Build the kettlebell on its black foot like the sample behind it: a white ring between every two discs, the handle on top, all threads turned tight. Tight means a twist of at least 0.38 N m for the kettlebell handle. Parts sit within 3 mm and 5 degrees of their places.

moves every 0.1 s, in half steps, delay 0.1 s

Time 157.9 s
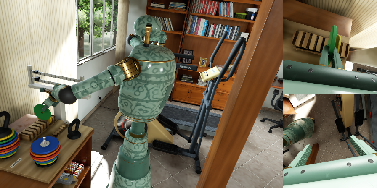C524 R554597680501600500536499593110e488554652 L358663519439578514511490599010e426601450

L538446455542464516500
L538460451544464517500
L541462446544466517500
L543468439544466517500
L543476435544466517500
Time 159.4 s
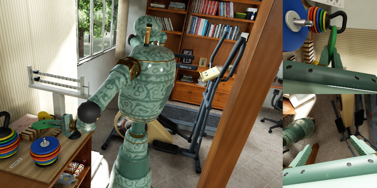C524 R554597679501600501536499593110e488554652 L392656462401511503490401513010e462597412

L532524431519484518500
L520516454
L509506477500498504500
L501498494500498504500
L500494500
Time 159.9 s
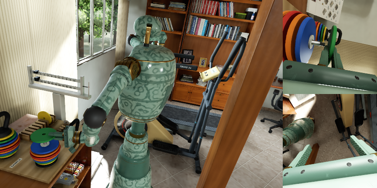C524 R554597679501600501536499593110e488554652 L398662448400501494499400500010e468602411

hold
hold
L500496500500500504500
L500498500
L502504501500500504500
L502512501
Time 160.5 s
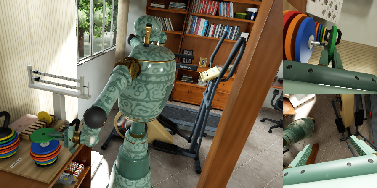C524 R554597679501600501536499593110e488554652 L398662448400500493500400500010e468603412

L502520501
L503522499
L503524499
L502518501
L502508501
